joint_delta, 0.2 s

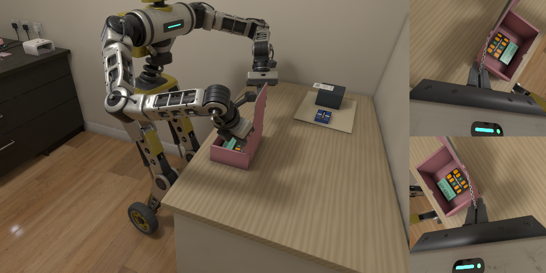R joints 53 38 -35 75 81 -88 -59, 552 -217 136, 13 54 -83, 98 -19 4, 2. L joints 76 38 -84 105 69 -57 14, 496 45 135, 35 -44 -83, -81 -58 -4, 2. Torso joints 397. Base. Camera 831 -833 600, -46 69 -56, 82 57 2

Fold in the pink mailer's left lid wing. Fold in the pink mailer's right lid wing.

R437545514617471575650498 L490480489557359447720498 B500500500
